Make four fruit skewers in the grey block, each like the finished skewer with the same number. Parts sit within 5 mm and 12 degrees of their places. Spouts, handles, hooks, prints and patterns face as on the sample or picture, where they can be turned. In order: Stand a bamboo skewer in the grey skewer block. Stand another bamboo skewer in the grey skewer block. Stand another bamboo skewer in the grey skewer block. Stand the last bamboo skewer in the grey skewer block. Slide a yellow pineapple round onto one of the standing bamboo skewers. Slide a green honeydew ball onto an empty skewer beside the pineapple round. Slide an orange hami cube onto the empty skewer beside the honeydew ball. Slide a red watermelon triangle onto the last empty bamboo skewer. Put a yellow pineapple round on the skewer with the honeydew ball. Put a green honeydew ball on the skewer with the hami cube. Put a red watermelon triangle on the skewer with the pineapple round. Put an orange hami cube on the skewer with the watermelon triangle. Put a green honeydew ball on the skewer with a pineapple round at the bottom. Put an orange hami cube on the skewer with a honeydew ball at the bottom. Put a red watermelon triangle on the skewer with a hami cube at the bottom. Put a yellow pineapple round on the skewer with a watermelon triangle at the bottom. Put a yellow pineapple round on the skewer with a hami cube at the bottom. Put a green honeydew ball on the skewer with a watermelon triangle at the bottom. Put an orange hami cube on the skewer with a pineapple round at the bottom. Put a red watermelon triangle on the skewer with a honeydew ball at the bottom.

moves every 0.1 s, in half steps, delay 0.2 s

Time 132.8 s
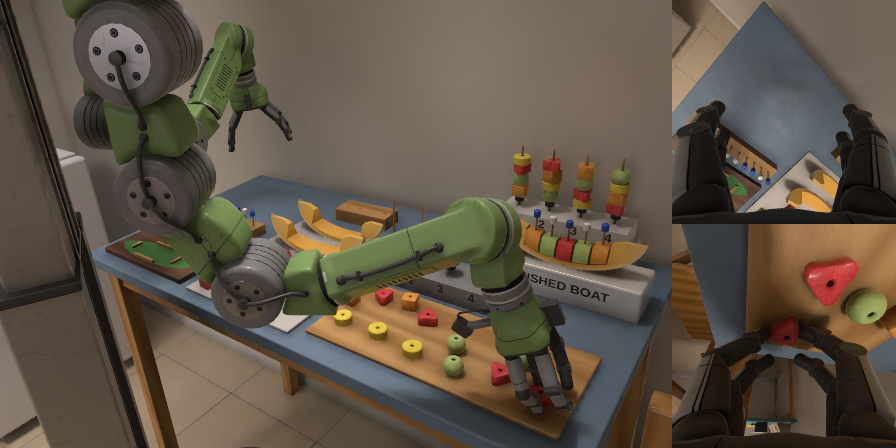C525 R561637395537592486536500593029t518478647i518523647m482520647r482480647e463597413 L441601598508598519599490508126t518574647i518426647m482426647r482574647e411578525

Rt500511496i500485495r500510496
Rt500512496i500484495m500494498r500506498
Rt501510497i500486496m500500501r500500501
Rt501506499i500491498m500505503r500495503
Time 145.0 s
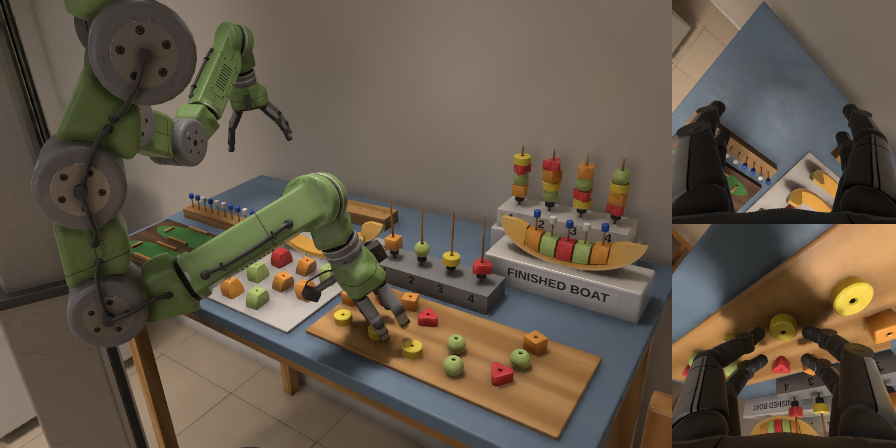C525 R509636442537592514464500593041t519472647i518528647m482528646r482471647e416596405 L441601598508598519599490508126t518574647i518426647m482426647r482574647e411578525

Rt500502499i500497499m500497499r500503499
R498502498t500504498i500492497m500494498r500506498
Rt500508497i500486495m500490496r500510496
Rt500511496i500484494m500487495r500513495
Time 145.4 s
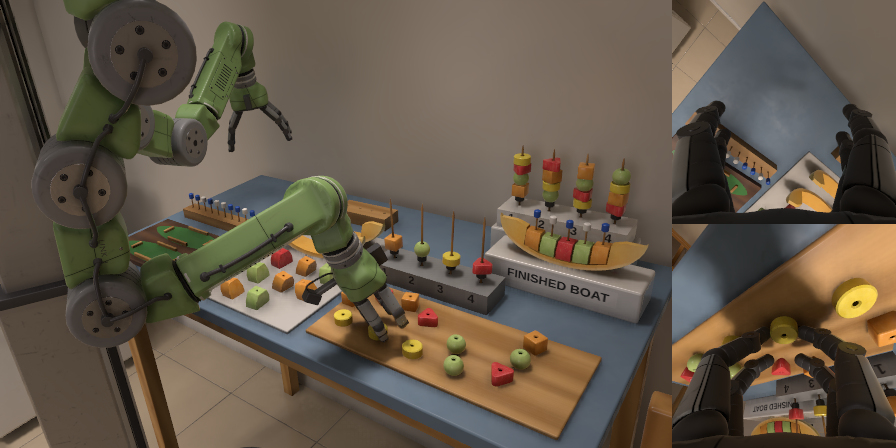C525 R509636441537592514464500593028t519478647i518523647m482520646r482480646e416596405 L441601598508598519599490508126t518574647i518426647m482426647r482574647e411578525

Ri500485495
Rt500513496i500483495m500493498r500507498
Rm500497500
Rr500502500
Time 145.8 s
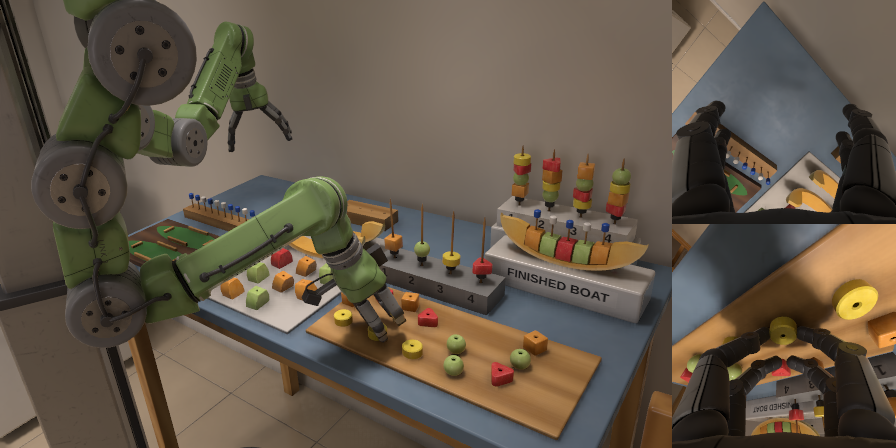C525 R509637441537592514464500593025t519479646i518521646m482509641r482491642e416596405 L441601598508598519599490508126t518574647i518426647m482426647r482574647e411578525

R500498500
R500492500
R500484500
R500470502
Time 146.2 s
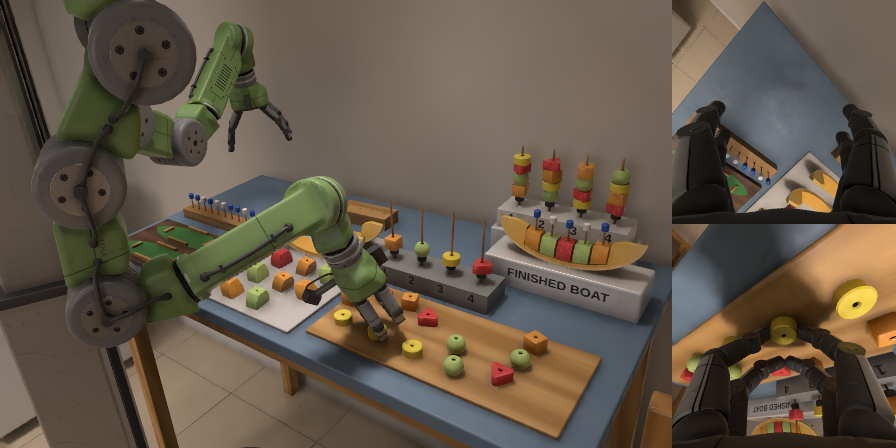C525 R509637441537592514464500593025t518480646i518521646m482507642r482493642e416596405 L441601598508598519599490508126t518574647i518426647m482426647r482574647e411578525

R504454506
R511442521500496500500
R518434535500494500500
R527430550500486502500
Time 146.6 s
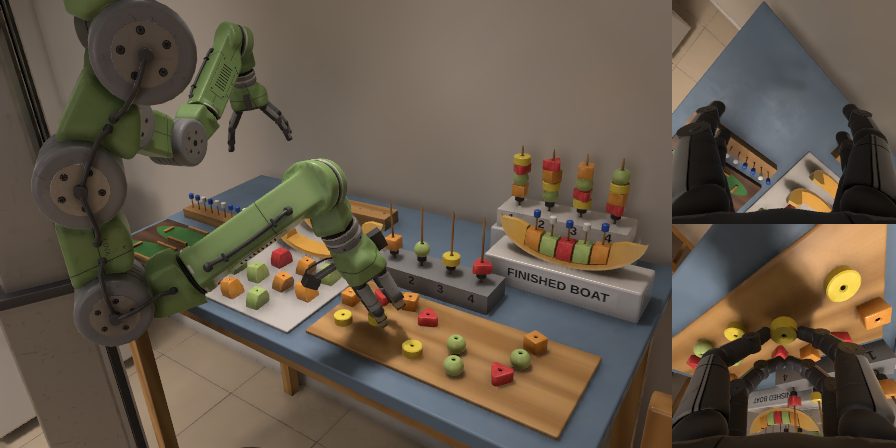C525 R509629443537592514464500593025t518480646i518521646m482507642r482493642e418596405 L441601598508598519599490508126t518574647i518426647m482426647r482574647e411578525

R534430562500478502500
R535432569500472500500
R535434569502468500500
R537436569502466500500
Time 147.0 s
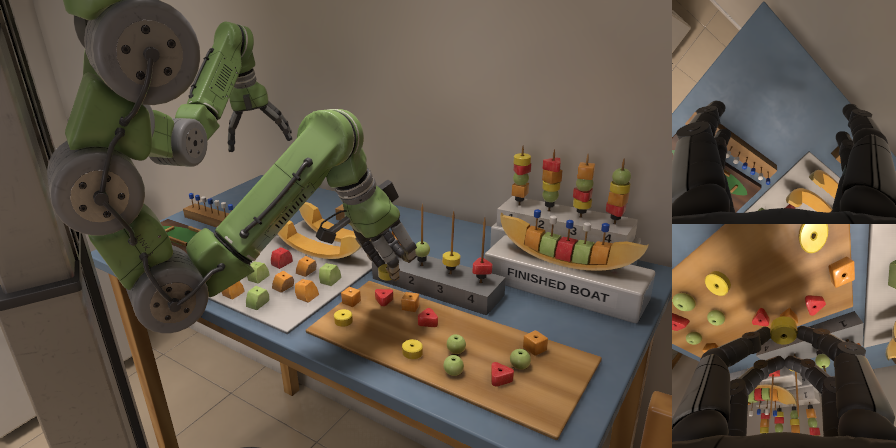C525 R516614455534592518452501588025t518480646i518521646m482507642r482493642e434596411 L441601598508598519599490508126t518574647i518426647m482426647r482574647e411578525

R537436569500466500500
R535438569500468500500
R534444564502470500500
R530454556502478498500
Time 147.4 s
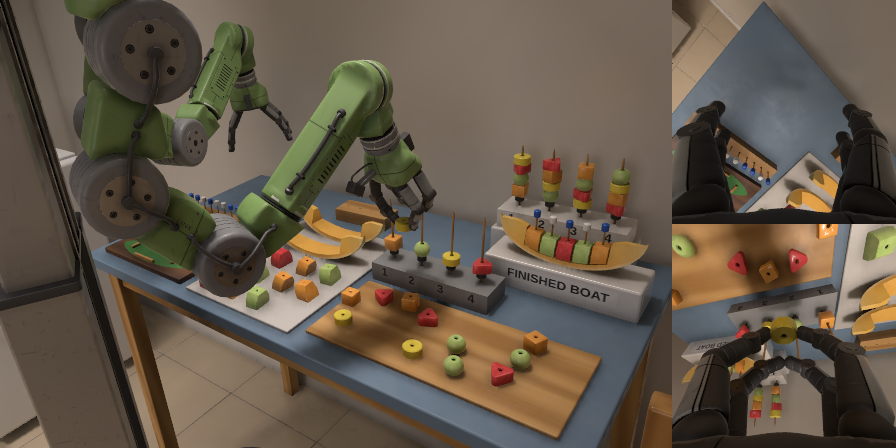C525 R524600471528592526432500573025t518480646i518521646m482507642r482493642e452590422 L441601598508598519599490508126t518574647i518426647m482426647r482574647e411578525

R527466548502486498500
R520480535502492500500
R512490523
R507496511
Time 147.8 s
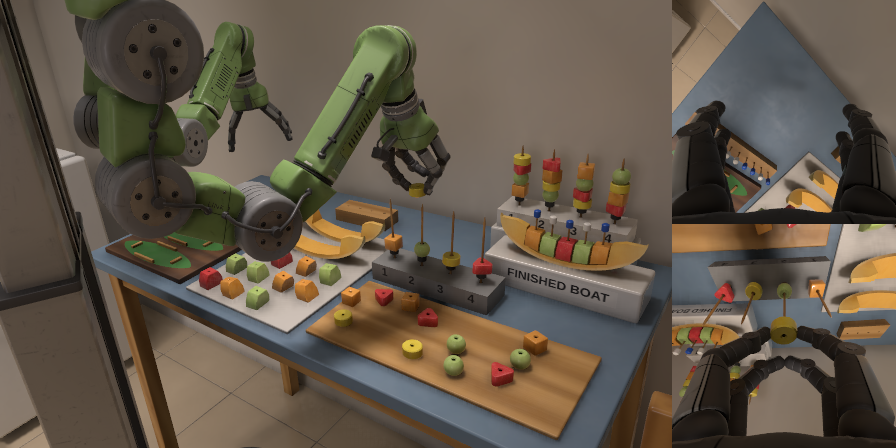C525 R530591484524592530421500562025t518480646i518521646m482507642r482493642e465583431 L441601598508598519599490508126t518574647i518426647m482426647r482574647e411578525

R502500502500500498500
hold
hold
hold
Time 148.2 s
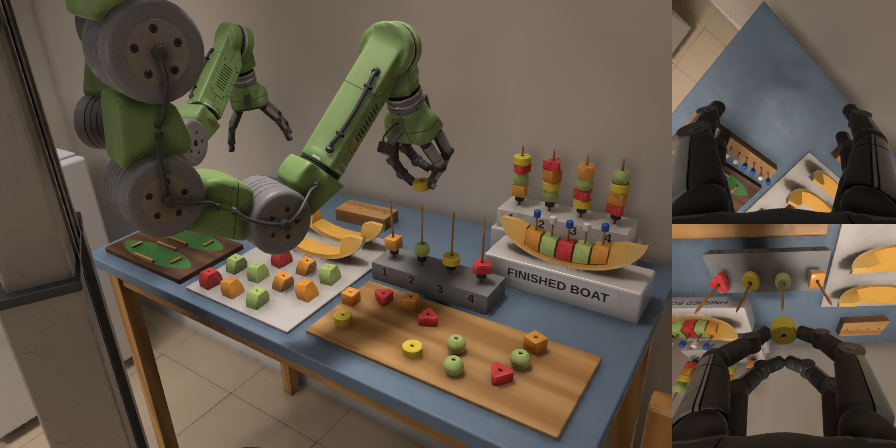C525 R532591486524592530421500561025t518480646i518521646m482507642r482493642e468581433 L441601598508598519599490508126t518574647i518426647m482426647r482574647e411578525

hold
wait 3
R500510496
R502520496
R500526496
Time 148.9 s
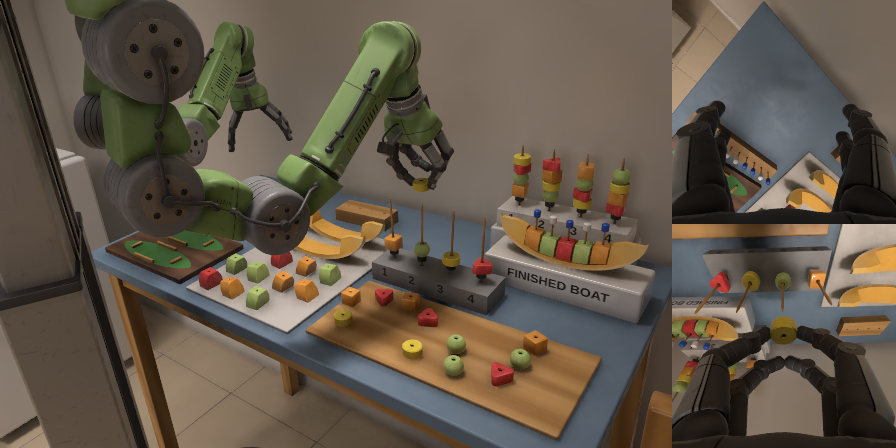C525 R532591486524592531421500561025t518480646i518521646m482507642r482493642e468582433 L441601598508598519599490508126t518574647i518426647m482426647r482574647e411578525

R498526498
R498526498
R498526498
R498534496
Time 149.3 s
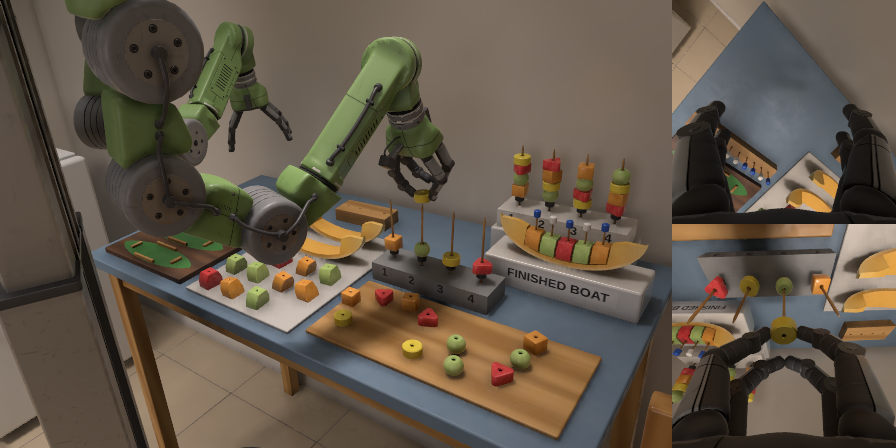C525 R532597486524592531421500561025t518480646i518521646m482507642r482493642e467585432 L441601598508598519599490508126t518574647i518426647m482426647r482574647e411578525

R496542496
R496554496
R496562496
R496566496
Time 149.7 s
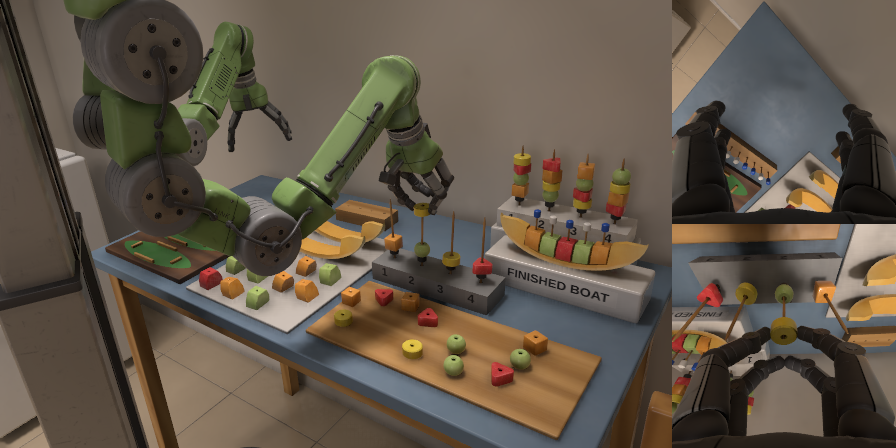C525 R532604486524592531421500561025t518480646i518521646m482507642r482493642e464588431 L441601598508598519599490508126t518574647i518426647m482426647r482574647e411578525

R494564496
R496546498
R496528498t500508498i500487496
R498512498t500503499i500495499m500499500r500501500
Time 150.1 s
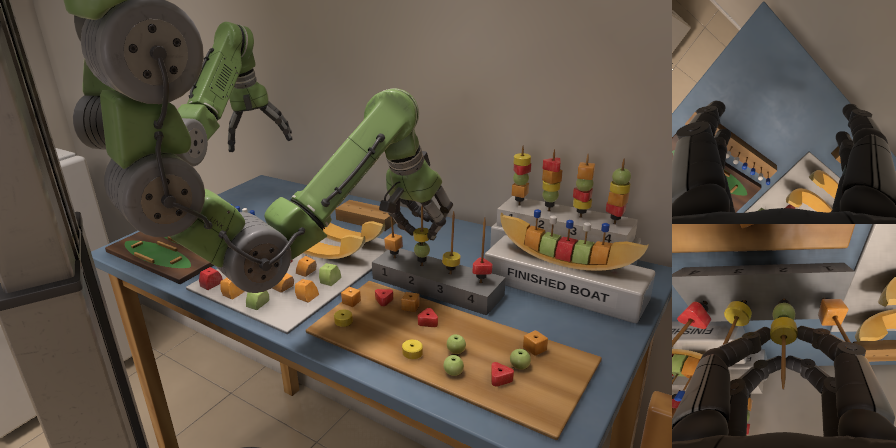C525 R532617486524592531421500561025t518480646i518521646m482507642r482493642e460593428 L441601598508598519599490508126t518574647i518426647m482426647r482574647e411578525

R498502498t500499500i500501500m500501500r500499500
Rt500499500m500502500
Rt500499500i500502500m500503500r500498500
Rt500498500i500502500m500503500r500497500
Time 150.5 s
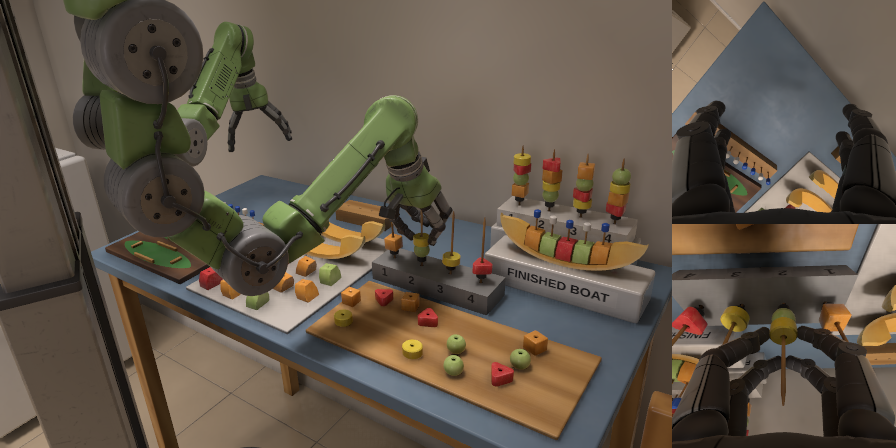C525 R531618486524592531421500561028t518478646i518522646m482508642r482493642e459594427 L441601598508598519599490508126t518574647i518426647m482426647r482574647e411578525

Rt500495500i500504500m500508502r500492502
Ri500504500m500512503r500487503
Rt500498500i500502500m500512503r500487503
Rm500509503r500490503
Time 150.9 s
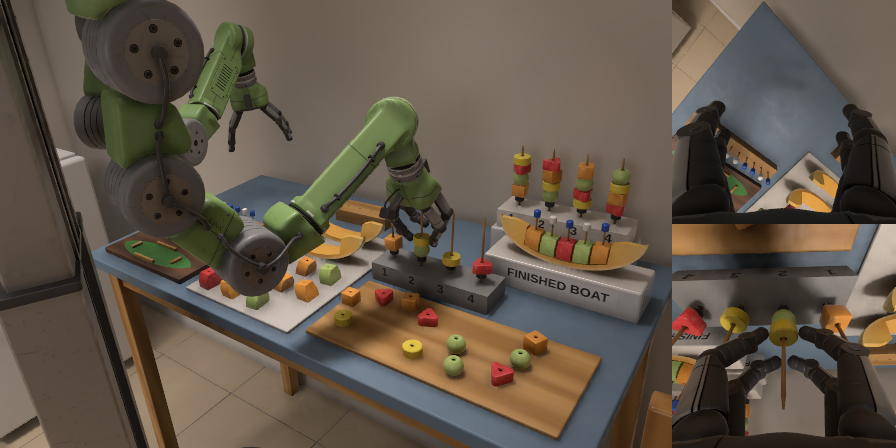C525 R531619486524592531421500561035t518474646i518525647m482513643r482488643e459594427 L441601598508598519599490508126t518574647i518426647m482426647r482574647e411578525

R500492498t500501500i500499500m500506502r500494502
R500484498
R498468498
R498454498r500499500
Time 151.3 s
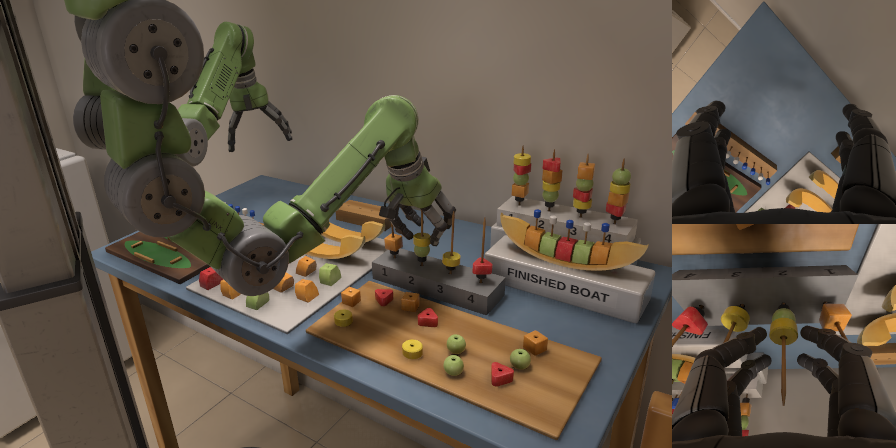C525 R532617486524592531421500561037t518474646i518526647m482524646r482476646e459594427 L441601598508598519599490508126t518574647i518426647m482426647r482574647e411578525

R498448496m500501500r500499500
R500446494
R503450484500498500500
R506456470t500498500i500502500m500502500r500498500
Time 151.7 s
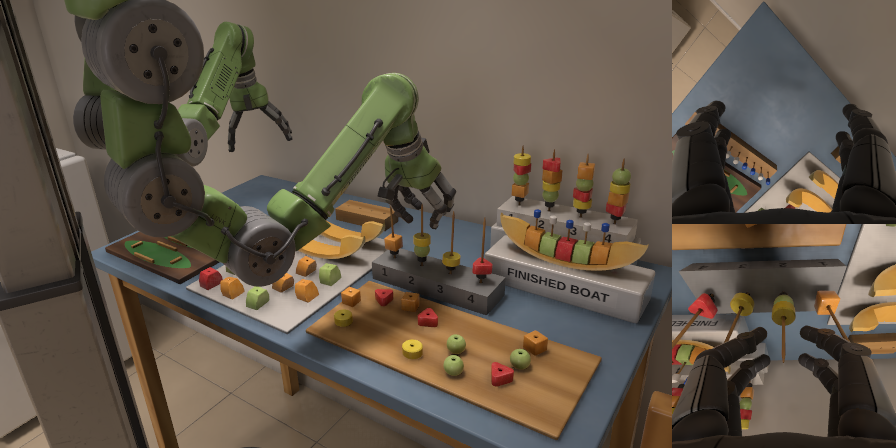C525 R531608485524592531421500561036t518474646i518526647m482525647r482475646e462591429 L441601598508598519599490508126t518574647i518426647m482426647r482574647e411578525

R510464449500494500500m500502500
R513474431500486500500r500498500
R514488415500478502500
R515502401500470502500
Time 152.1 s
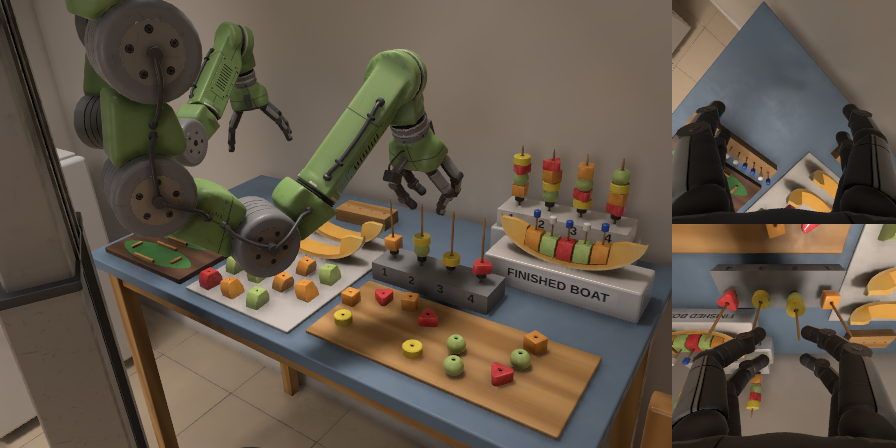C525 R533599477523592532419500558039t518472647i518527647m482527647r482473646e464587428 L441601599508598519599490508126t518574647i518426647m482426647r482574647e411578525

R511516397500466500500
R507530398500466500500
R505544404498468500500
R502554410498470498500
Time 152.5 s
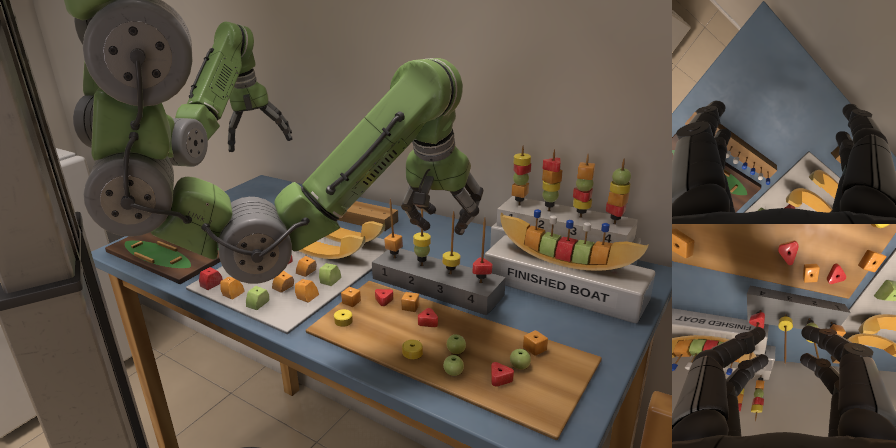C525 R536600456515592537408499538040t518472647i518528647m482528647r482472646e464585421 L441601598508598519599490508126t518574647i518426647m482426647r482574647e411578525

R498560416498474498500
R495562421498480500500
R494560437498488500500
R493554451498494500500
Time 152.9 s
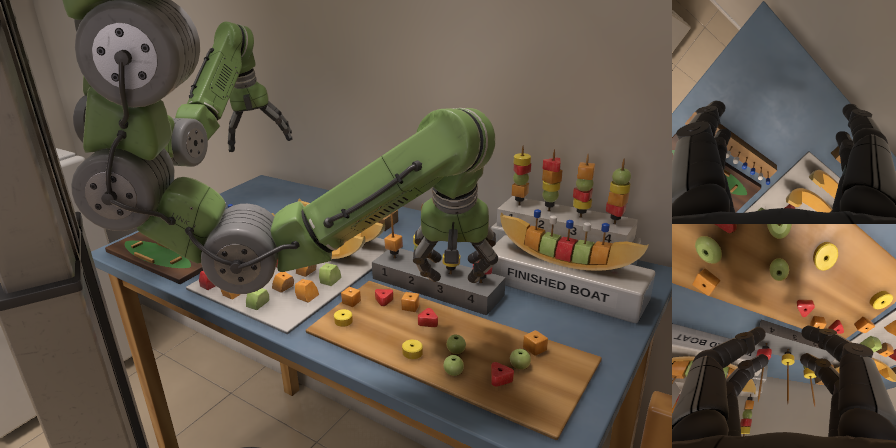C525 R536613437507592539402500518040t518472647i518528647m482528647r482472646e461585415 L441601598508598519599490508126t518574647i518426647m482426647r482574647e411578525

R496542470
R497532484
R498520494
hold
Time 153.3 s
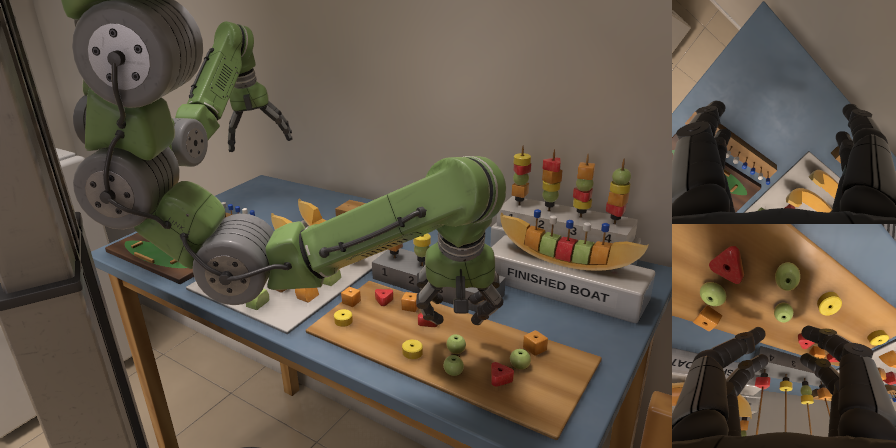C525 R535624428505592539401499513040t518472647i518528647m482528647r482472646e459588413 L441601598508598519599490508126t518574647i518426647m482426647r482574647e411578525

hold
R498498500
hold
hold
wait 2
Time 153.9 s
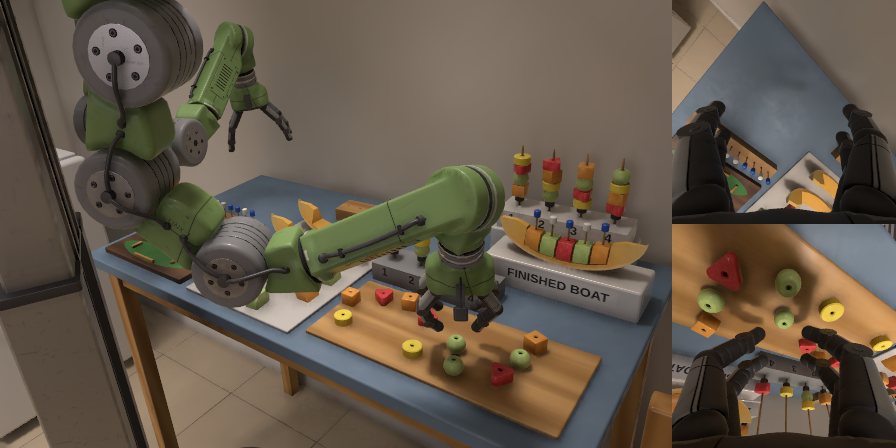C525 R535626427505592538401500514040t518472647i518528647m482528647r482472646e459589413 L441601598508598519599490508126t518574647i518426647m482426647r482574647e411578525

hold
R500502502
R500506506
R499510510
R499516512
R499522512
R499526510
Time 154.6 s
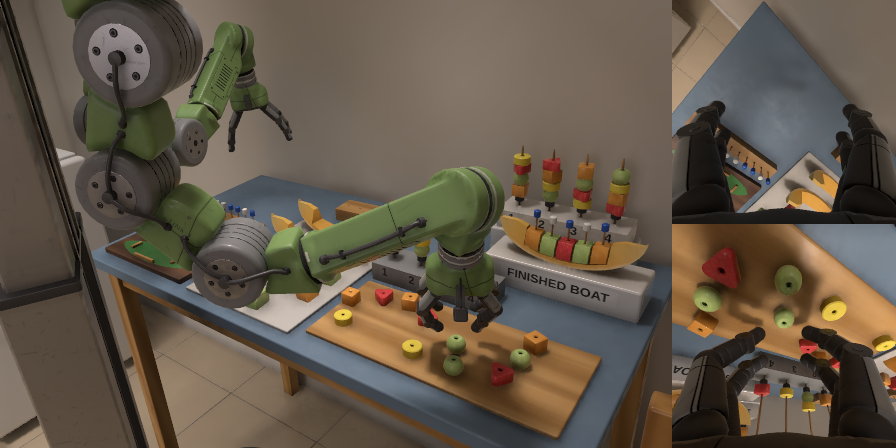C525 R536627429505592538401500514040t518472647i518528647m482528647r482472646e459589413 L441601598508598519599490508126t518574647i518426647m482426647r482574647e411578525

R500526506
R498522502
R498516498
R498510498t500503500i500497500m500497500r500502500
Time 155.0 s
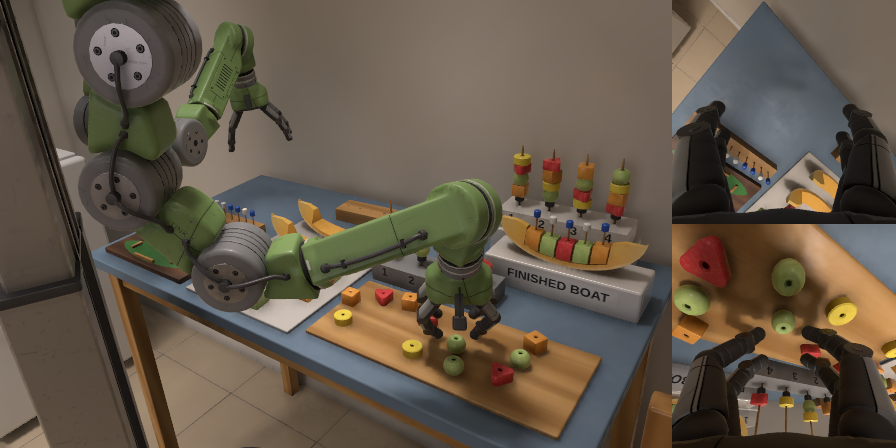C525 R536633431505592538401500514040t518472647i518528647m482528647r482472646e458591414 L441601598508598519599490508126t518574647i518426647m482426647r482574647e411578525

R498506498t500508500i500492500m500492500r500508500
R498504498t500512500i500488500m500488500r500512500
Rt500503500i500498500m500498500r500502500
Rt500504499i500493498m500494498r500506498
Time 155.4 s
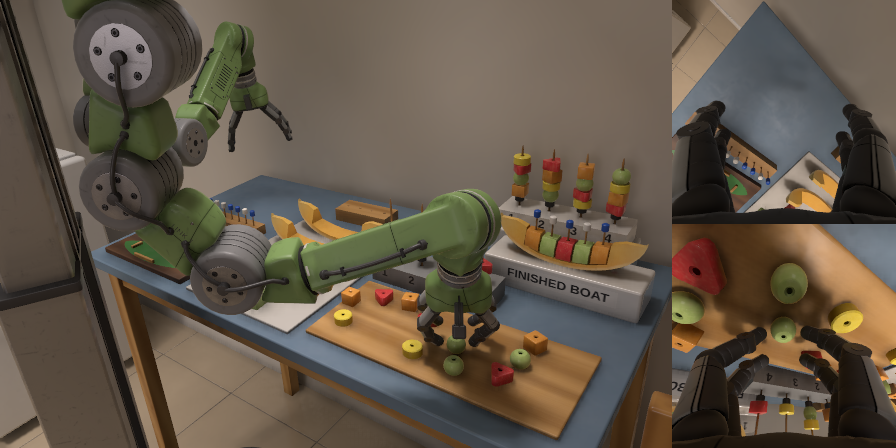C525 R536635431505592538401500514034t518475647i518525647m482525647r482474646e457592414 L441601598508598519599490508126t518574647i518426647m482426647r482574647e411578525

R498500500t500507497i500487495m500490496r500510496
Rt500511495i500483493m500484494r500515494
Rt500511496i500484495m500488496r500511496
Rt500512496i500484495m500492498r500507498
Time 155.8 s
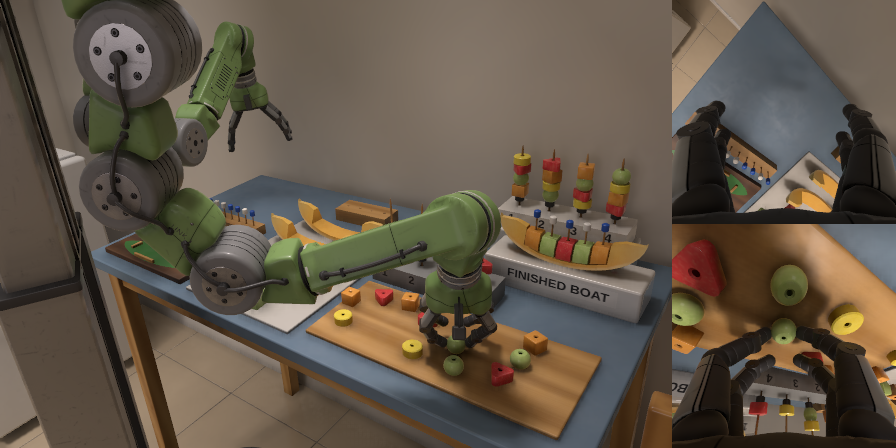C525 R536636431505592538401500514024t518480646i518520646m482516645r482484645e457592414 L441601598508598519599490508126t518574647i518426647m482426647r482574647e411578525

Rm500497499
hold
Ri500484494
R498492500
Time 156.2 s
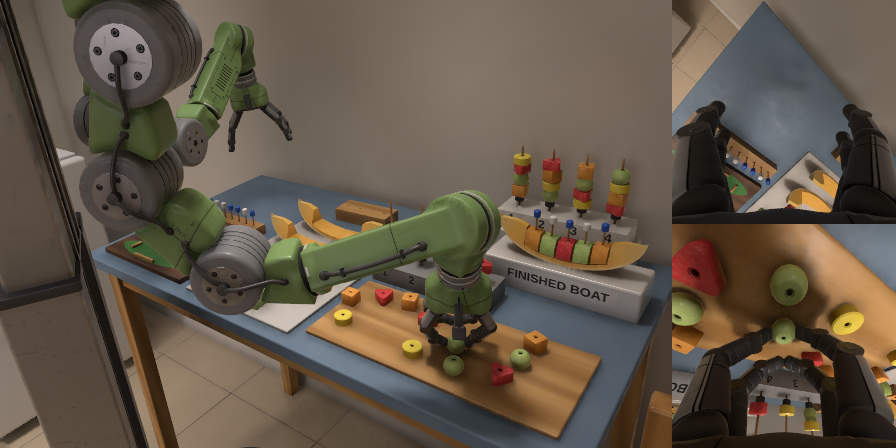C525 R536636431505592538401500514022t518481646i518519646m482506642r482493642e457592414 L441601598508598519599490508126t518574647i518426647m482426647r482574647e411578525

R498482500
R500466504
R499454512
R494446530
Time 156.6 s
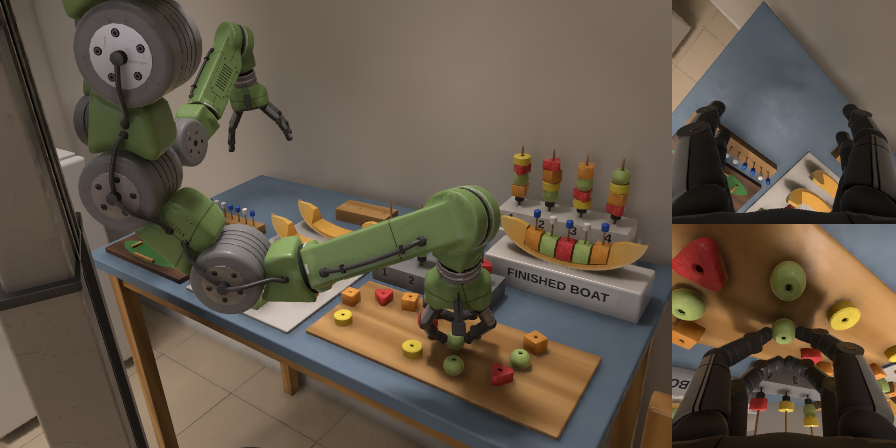C525 R536633431505592538401500514022t518481646i518519646m482506642r482493642e457592414 L441601598508598519599490508126t518574647i518426647m482426647r482574647e411578525

R493438550502498500500
R489436567
R487438579500500500500
R482440585500504500500
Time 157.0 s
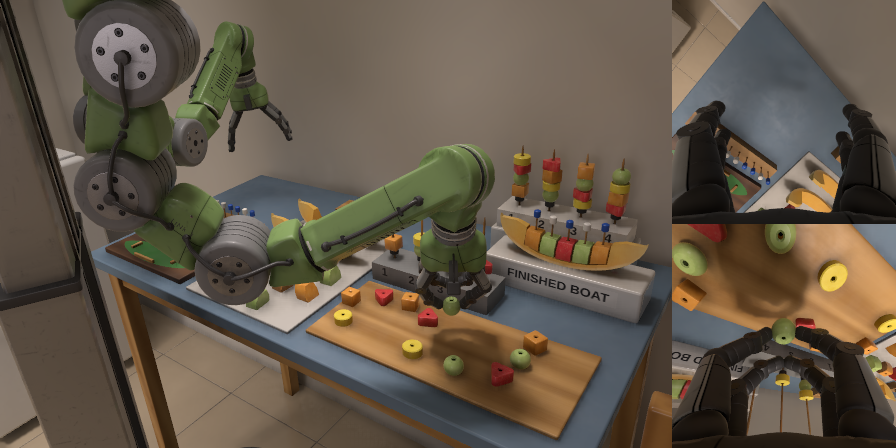C525 R535621440505592539401500513022t518481646i518519646m482506642r482493642e459589415 L441601598508598519599490508126t518574647i518426647m482426647r482574647e411578525

R478442587502510500500
R474446584502520500500
R470448582502530500500
R468450580502534500500
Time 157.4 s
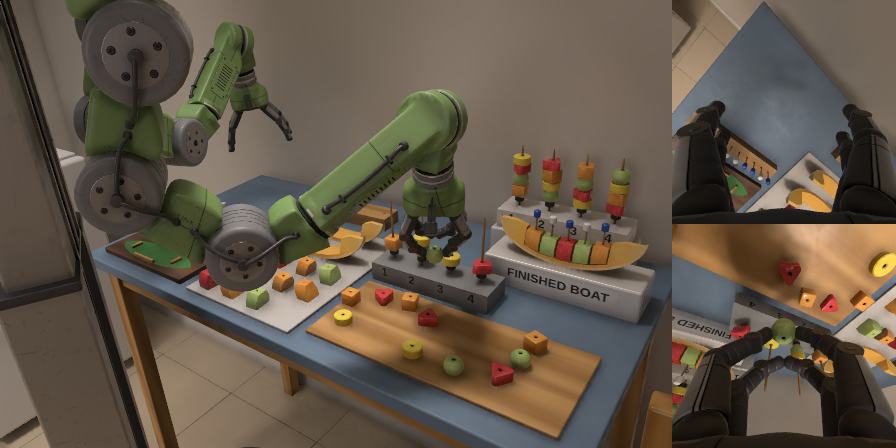C525 R531608459508592538402500519022t518481646i518519646m482506642r482493642e460586419 L441601598508598519599490508126t518574647i518426647m482426647r482574647e411578525

R467450578502536500500
R465452578502536500500
R465456574502534500500
R469462566502528502500
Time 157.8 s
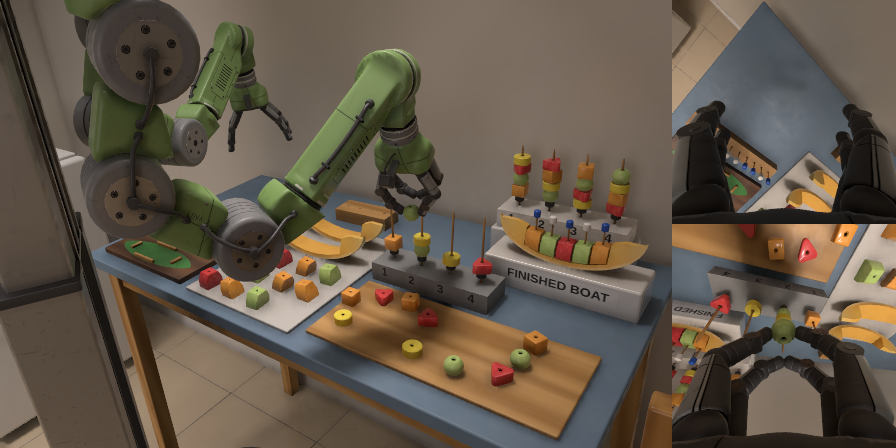C525 R524597477518592535410501544022t518481646i518519646m482506642r482493642e459586424 L441601598508598519599490508126t518574647i518426647m482426647r482574647e411578525

R474470556502520502500
R483482543500510500500
R492490530
R497498516502500500500
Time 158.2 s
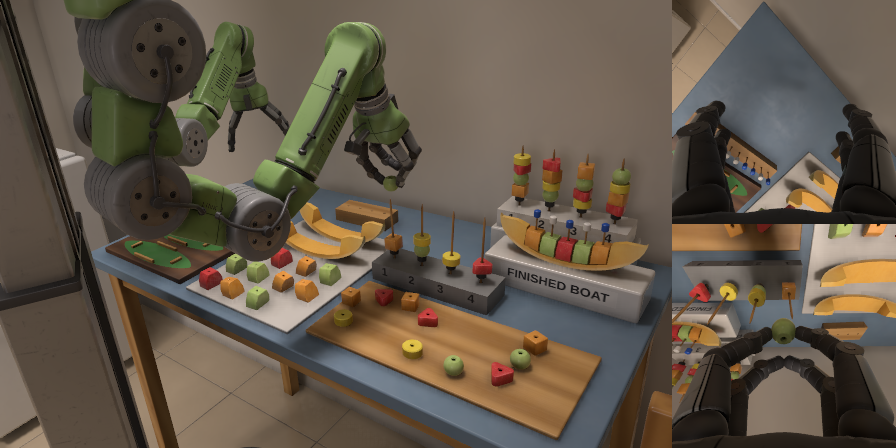C525 R518590491524592531420500561022t518481646i518519646m482506642r482493642e460583432 L441601598508598519599490508126t518574647i518426647m482426647r482574647e411578525

R500500504
hold
hold
hold
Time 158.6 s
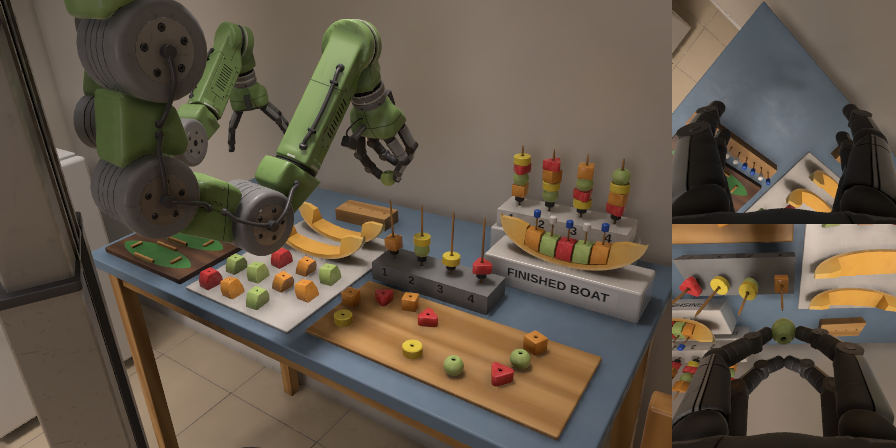C525 R518589494524592531421500561022t518481646i518519646m482506642r482493642e461583434 L441601598508598519599490508126t518574647i518426647m482426647r482574647e411578525

hold
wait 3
R500510498
R502522498
R502526498e494512494
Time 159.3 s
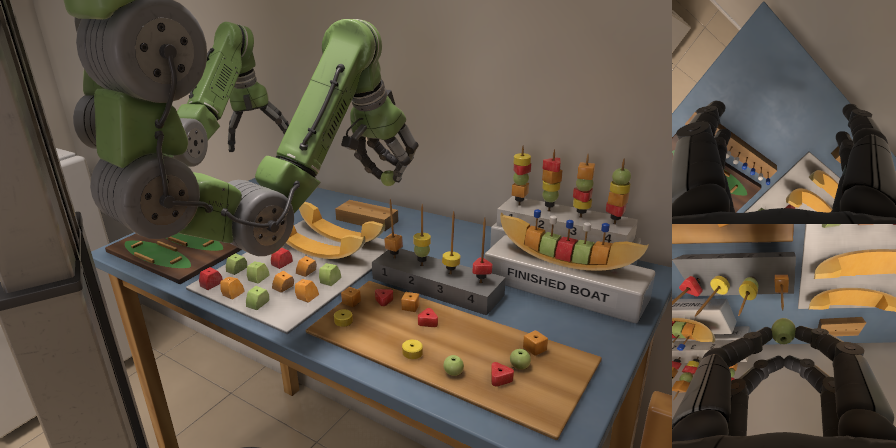C525 R518590494524592531421500561022t518481646i518519646m482506642r482493642e461583434 L441601598508598519599490508126t518574647i518426647m482426647r482574647e411578525

R500526498e491508491
R498526498
R498528498
R500532498
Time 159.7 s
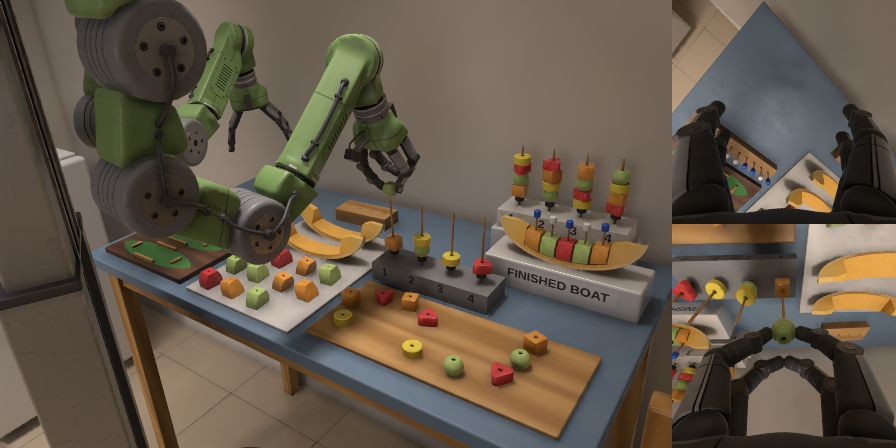C525 R518596494524592531421500561022t518481646i518519646m482506642r482493642e460585433 L441601598508598519599490508126t518574647i518426647m482426647r482574647e411578525

R500540498
R502552498
R504560498
R504564496
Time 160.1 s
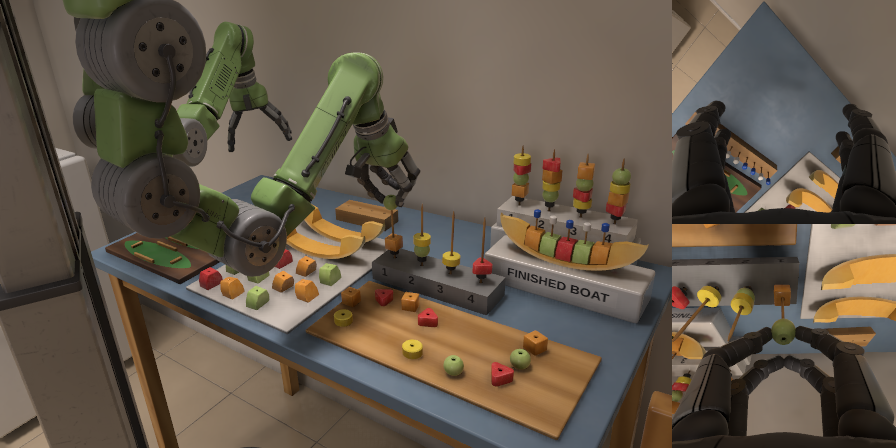C525 R519603495524592531421500561022t518481646i518519646m482506642r482493642e458589431 L441601598508598519599490508126t518574647i518426647m482426647r482574647e411578525

R502562496
R500546496
R498526496t500508497i500488496m500498499r500502499
Rt500503499i500496499m500499500r500501500
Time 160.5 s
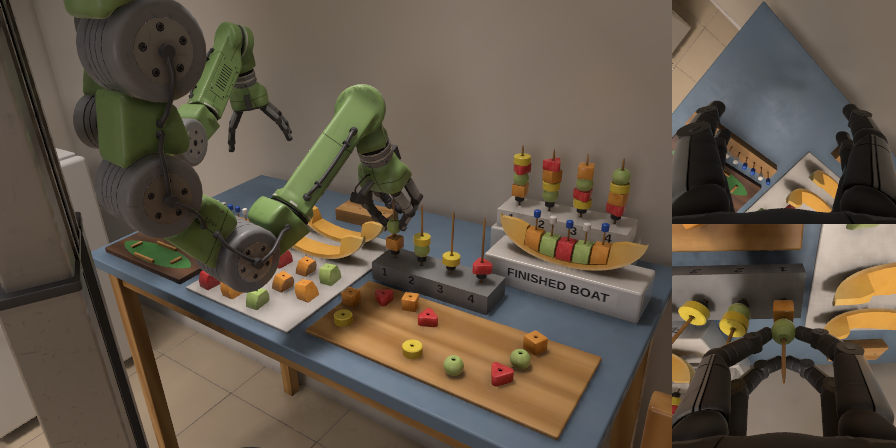C525 R520616495524592531421500561021t518481646i518519646m482506642r482493642e456594428 L441601598508598519599490508126t518574647i518426647m482426647r482574647e411578525

R498502498t500499500i500501500m500501500r500499500
Rt500499500i500501500
Rt500498500i500501500m500502500r500498500
R500500496t500498500i500502500m500503500r500497500
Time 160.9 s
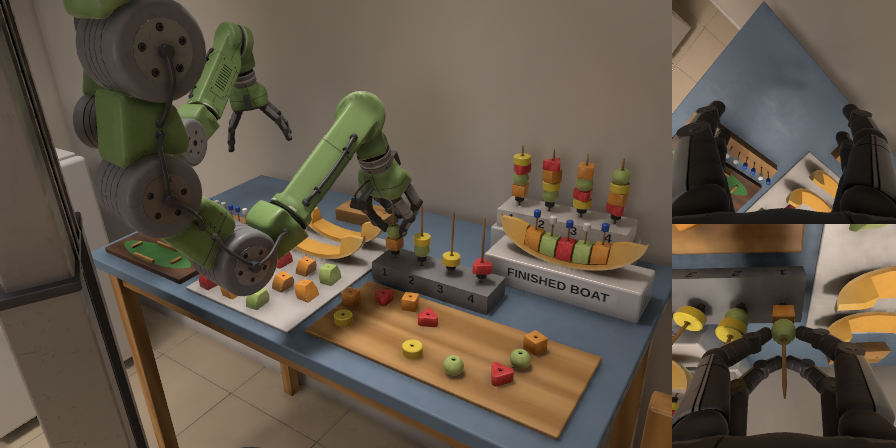C525 R519617495524592531421500561025t518480646i518520646m482507642r482492642e455594428 L441601598508598519599490508126t518574647i518426647m482426647r482574647e411578525

Rt500495500i500504500m500508501r500492501
Rt500495500i500505500m500512503r500488503
R498498498t500497500i500503500m500512503r500488503
R498492498t501500500i500501500m500510503r500491503
